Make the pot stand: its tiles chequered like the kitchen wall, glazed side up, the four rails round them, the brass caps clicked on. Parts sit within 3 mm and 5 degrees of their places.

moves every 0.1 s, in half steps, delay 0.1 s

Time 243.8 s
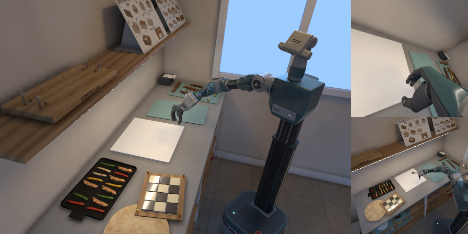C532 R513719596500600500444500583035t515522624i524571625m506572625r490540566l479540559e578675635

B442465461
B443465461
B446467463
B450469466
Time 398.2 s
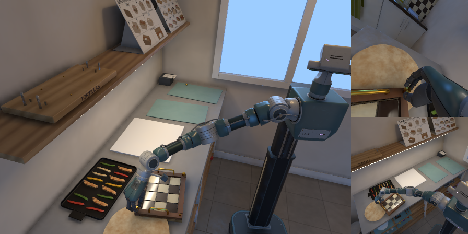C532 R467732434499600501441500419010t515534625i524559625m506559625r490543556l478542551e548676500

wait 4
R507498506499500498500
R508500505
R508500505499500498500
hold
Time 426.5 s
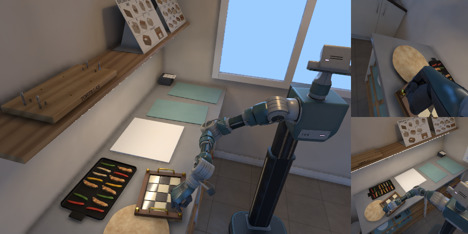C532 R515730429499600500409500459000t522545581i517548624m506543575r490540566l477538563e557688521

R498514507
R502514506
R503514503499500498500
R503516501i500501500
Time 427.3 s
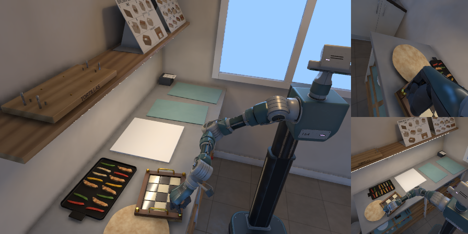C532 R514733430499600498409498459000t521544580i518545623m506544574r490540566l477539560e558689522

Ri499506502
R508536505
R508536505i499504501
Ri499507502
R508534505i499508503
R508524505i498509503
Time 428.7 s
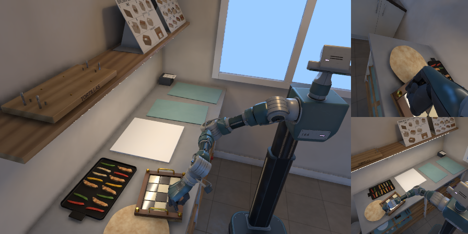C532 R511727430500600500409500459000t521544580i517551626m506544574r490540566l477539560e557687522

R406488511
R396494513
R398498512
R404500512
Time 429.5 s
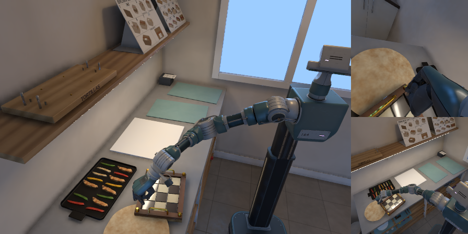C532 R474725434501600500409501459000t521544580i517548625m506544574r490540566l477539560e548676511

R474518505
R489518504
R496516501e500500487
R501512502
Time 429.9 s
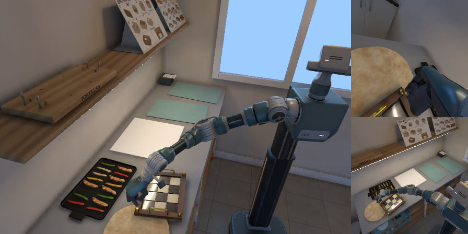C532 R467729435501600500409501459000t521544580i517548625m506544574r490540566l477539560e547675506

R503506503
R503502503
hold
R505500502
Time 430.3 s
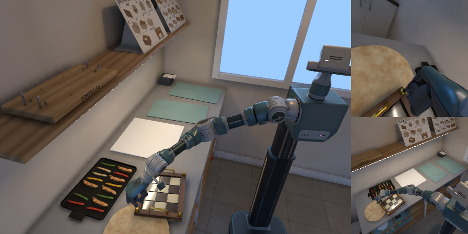C532 R466730435500600500409500459000t521544580i517548625m506544574r490540566l477539560e547675505

hold
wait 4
R504496505
hold
hold
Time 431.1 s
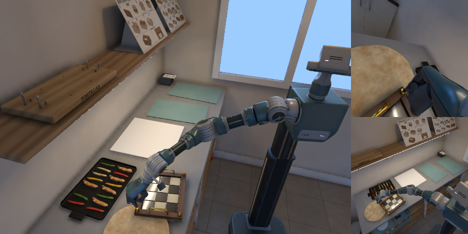C532 R467731435500600500409500459000t521544580i517548625m506544574r490540566l477539560e547675505

hold
R505500502
R505502502
R505506502
R503508503
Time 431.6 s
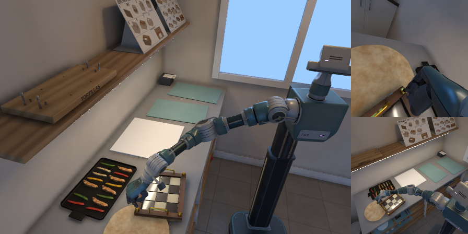C532 R467731435500600500409500459000t521544580i517548625m506544574r490540566l477539560e547676505

R503512503
R505516502
R506526504i500501500
R506534504
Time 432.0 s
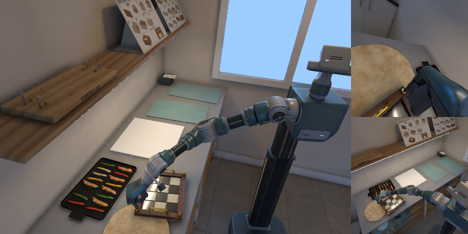C532 R466732435500600499409499459000t521544580i517547624m506544574r490540566l477539560e548676505

R508538504
R508542505i499505502
Ri499506502
hold
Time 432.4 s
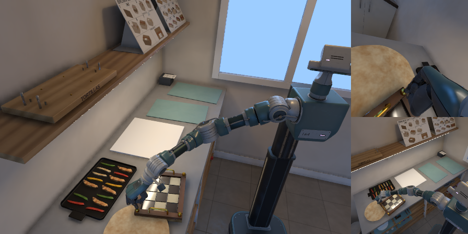C532 R466733435499600498409498459000t521544580i518544623m506544574r490540566l477539560e548677503

Ri499504501
hold
R511538507i499508503
R513526506i499508503
R511514507i498509503
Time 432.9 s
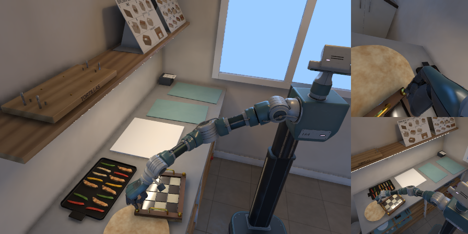C532 R466733435499600498409498459000t521543580i518545623m506544574r490540566l477539560e548677503

R510504505i499506502
R508494505i499506502
R508484510
R506476517
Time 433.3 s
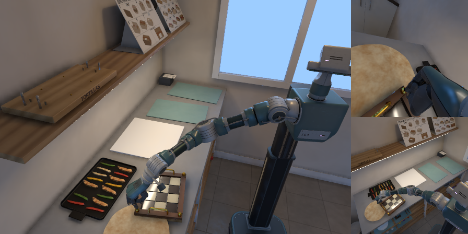C532 R467732435501600500409500459000t521544580i517550625m506544574r490540566l477539560e548676505

R509476537i500498499
R511482558i501496499
R513490581
R514494595
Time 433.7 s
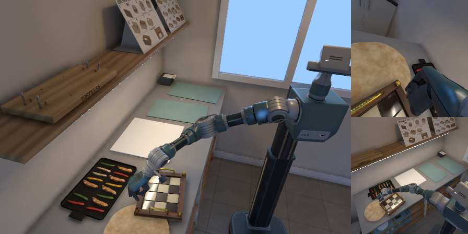C532 R468728442500600500409500459000t521544580i517550625m506544574r490540566l477539560e548676513

R515498603
R514500606
R514500606e535512566
R512500602e536506561
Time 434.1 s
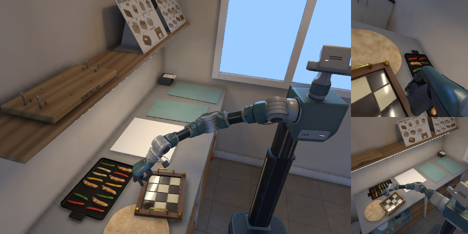C532 R470728466500600500409500459000t521544580i518548625m506544574r490540566l477539560e555680529

R513498593501502502500e532506552
R512500583
R511500570
R509500559
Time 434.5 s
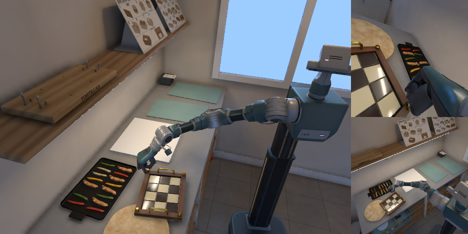C532 R472728485499600500409499459000t521544580i518548625m506544574r490540566l477539560e563682542

R508502544
R506504534
R505506526
R504506518
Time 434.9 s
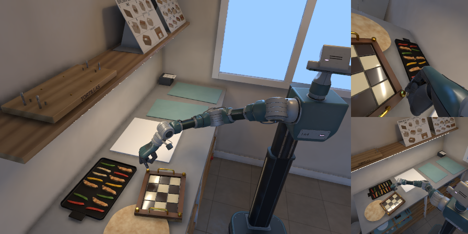C532 R473728495500600500409500459000t521544580i518548625m506544574r490540566l477539560e567683547

R503506509
hold
R503502501
hold
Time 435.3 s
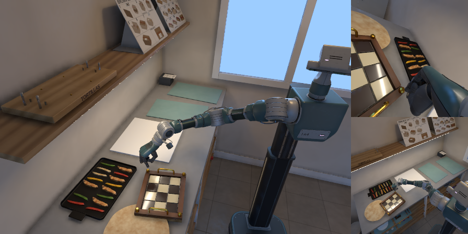C532 R473729497500600500409500459000t521544580i518548625m506544574r490540566l477539560e568683548

hold
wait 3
R502500495
R502500493
hold
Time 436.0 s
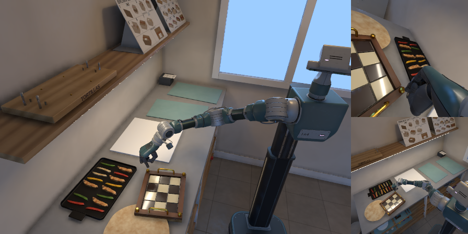C532 R473730497500600500409500459000t521544580i518548625m506544574r490540566l477539560e568683548

hold
hold
R502504495
R502508493
R502510493
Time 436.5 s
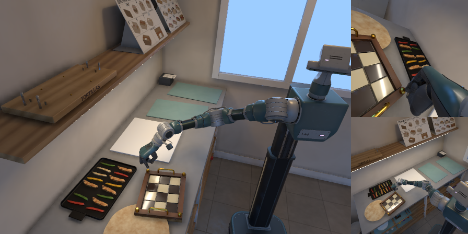C532 R473730496500600500409500459000t521544580i518548625m506544574r490540566l477539560e568683548

R502512495
R503516497
R504520499
R504528500
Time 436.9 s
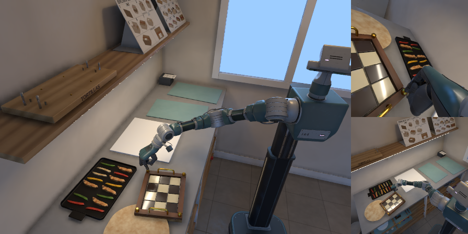C532 R473732495499600499409499459000t521544580i518547624m506544574r490540566l477539560e568684547

R505534502501500497500i499501500
R506540504
R508544504i499502501
R508544505i499506502
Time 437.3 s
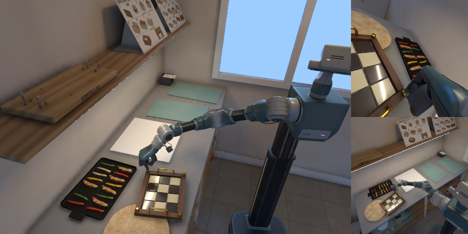C532 R472733495498600498409497459000t521544580i518544623m506544574r490540566l477539560e567685546

hold
hold
Ri499507502
R515542507i498508503
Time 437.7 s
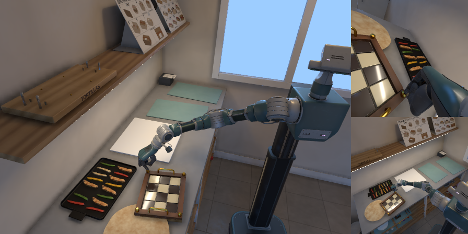C532 R471733495497600498409497459000t521544580i518542622m506544574r490540566l477539560e567685545

R515530507
R515516507i498508503
R513506506i498508503
R510494505i498507502
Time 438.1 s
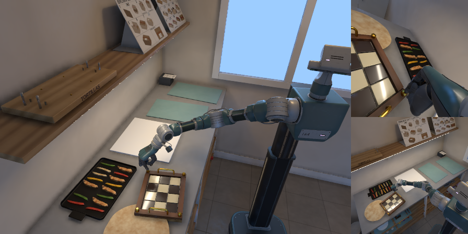C532 R472733495499600499409499459000t521544580i518546624m506544574r490540566l477539560e567685545

R510484503
R508472499i499505502
R516460498i500498500
R530452495i501496499
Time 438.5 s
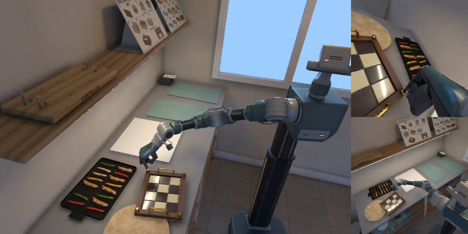C532 R473729495500600500409500459000t521544580i516553626m506544574r490540566l477539560e568684547

R557462492i501496499e527516516
R581474489i500498499e544530520
R594488489e552530525
R598496487
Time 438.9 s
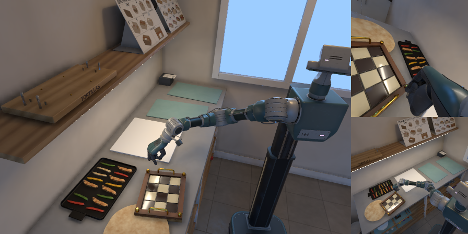C532 R487722494499600500409499459000t521544580i517548624m506544574r490540566l477539560e574686552

R598500487i500499500
R596500488i500498500
R589502488i500499500
R579504490i500501500
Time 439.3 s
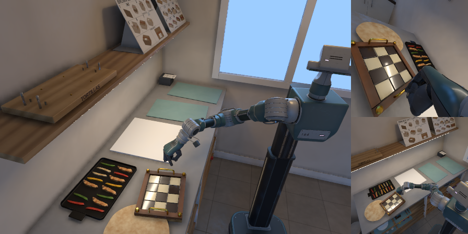C532 R504721492499600500409499459000t521544580i517547624m506544574r490540566l477539560e587691558

R564512489
R550520492
R534526494i500502501
R519528495i500502501
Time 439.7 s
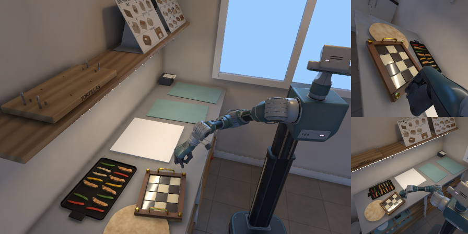C532 R519724491499600500409499459000t521544580i518546624m506544574r490540566l477539560e596694561

R509524497
R504518499
R502512499
R503508497
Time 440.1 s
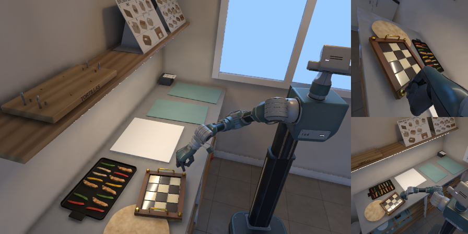C532 R521729491500600500409500459000t521544580i518548625m506544574r490540566l477539560e600696561

R503504497
hold
hold
R504504499
R506508500
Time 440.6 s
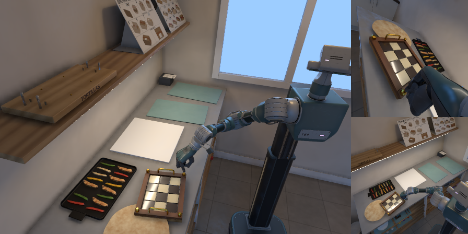C532 R521730491500600500409500459000t521544580i518548625m506544574r490540566l477539560e600696561

R504510500
R504512499
R504514499
R502518499
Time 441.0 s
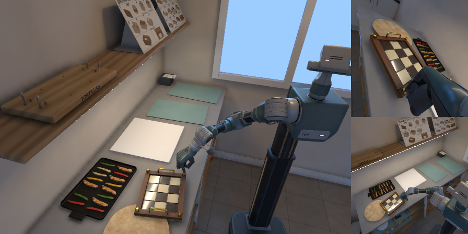C532 R522732491500600500409500459000t521544580i518548625m506544574r490540566l477539560e601697560

R502524499i499501500
R504530500501500497500
R505534502i499502501
R505538502
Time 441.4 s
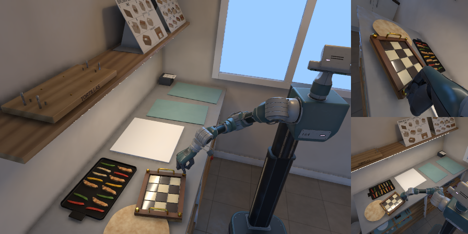C532 R521733490498600499409498459000t521544580i518544623m506544574r490540566l477539560e602698560

hold
Ri499507502
R512538504i498509503
Ri498511504
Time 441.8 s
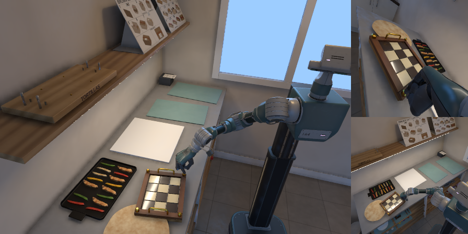C532 R520733490498600498409497459000t521544580i518542622m506544574r490540566l477539560e601698559

R513536506
R512526504i498512504
R510514505
R508504504i498511503
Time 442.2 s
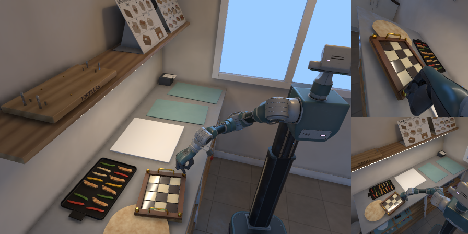C532 R521733490498600499409498459000t521544580i518544623m506544574r490540566l477539560e601698560

R505494502
R504482500i498510503
R508472493i499506502
R521466475i500499500
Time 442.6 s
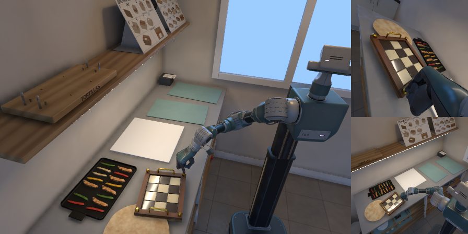C532 R521731491500600500409500459000t521544580i517551625m506544574r490540566l477539560e601697561

R533466456i501494498e479498491
R548470433
R557478417
R564482408i500499500
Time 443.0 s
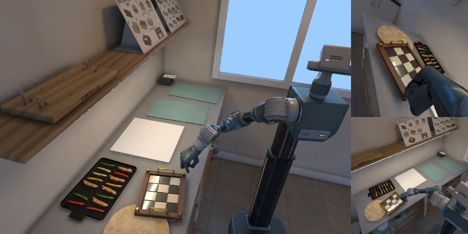C532 R528725483500600500409500459000t521544580i517548624m506544574r490540566l477539560e598697559

R566482407
R566484407
R565484410
R562484413e450518429
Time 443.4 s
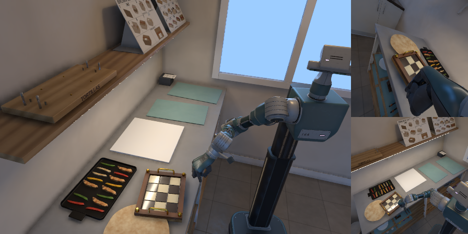C532 R540721466500600500409500459000t521544580i517548625m506544574r490540566l477539560e590703547

R558486421
R548488435
R537490450
R524494468
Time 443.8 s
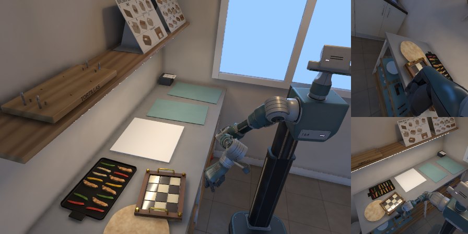C532 R552718448499600500409499460000t521544580i517547624m506544574r490540566l477539560e581707532

R515496482
R508498493
hold
R503500501
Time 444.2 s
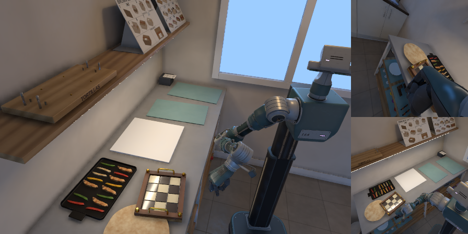C532 R557717442500600500409500460000t521544580i517547624m506544574r490540566l477539560e579708526

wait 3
R503500501
R503500503
hold
R503500501
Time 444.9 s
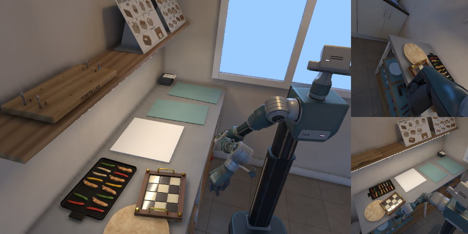C532 R557717442500600500409500459000t521544580i517547624m506544574r490540566l477539560e579708526

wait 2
Rt500500502i500503501m500500501
Rt499498518i499518504m499501512r500499505l501499501
Rt497481538i500538504m498512532r499502526l501497514
Rt495458540i502547500m498541546r498529551l499510538
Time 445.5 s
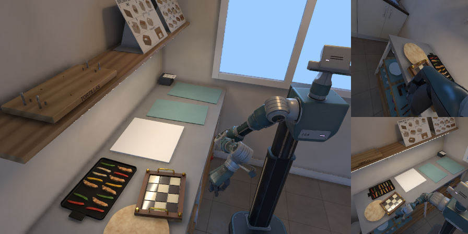C532 R557717442500600500409500459000t520544592i517559627m506543583r490539570l478538561e580708526

Rt496449522i504534497m499554536r498557548l494543545
Rt498465505i504522495m500543515r499555526l494565525
Rt499483498m500522501r500534504l497547505
Rt499493499m500512500r500518498l499525493
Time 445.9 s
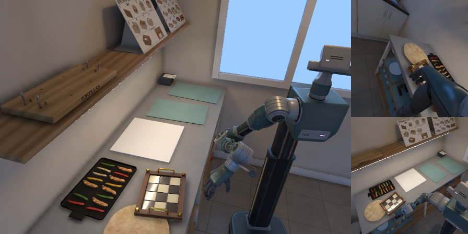C532 R557717442500600500409500459090t516493624i520599626m504598626r488594624l472589608e580708526

Rm500507500l500509496
hold
Rl500502499
hold
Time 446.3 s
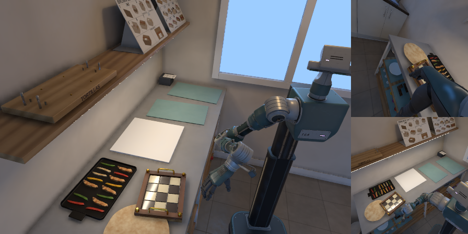C532 R557717442500600500409500459096t515488623i521601626m504606625r488607622l472604602e580708526

hold
hold
hold
hold
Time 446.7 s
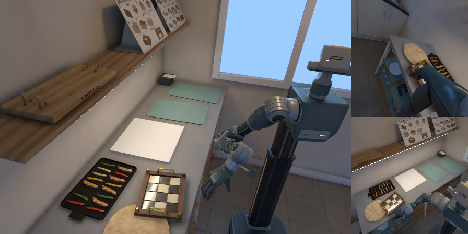C532 R557717442500600500409500459096t515488623i521601626m504606625r488607622l472604602e580708526

hold
hold
hold
hold
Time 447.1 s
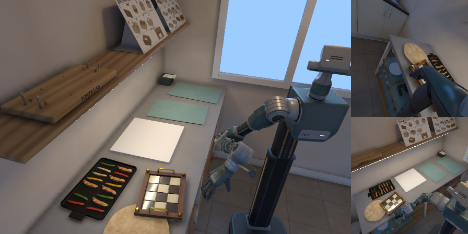C532 R557717442500600500409500459096t515488623i521601626m504606625r488607622l472604602e580708526

done
